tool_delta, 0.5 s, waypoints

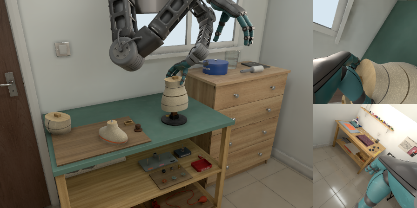R 250 96 799, 5 100 5, 74 0 -67, 96, tips 15 -12 123, 21 106 124, 4 106 125, -13 107 122. L 111 395 1324, -42 87 -26, 53 0 -85, 94, tips 16 7 124, 21 -105 124, 4 -98 126, -13 -99 122. Base. Camera 649, 0 38 93, 100 1 0

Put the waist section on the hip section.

L502500504500500500501t500502500i500498499m500498500r500498500 B500500500
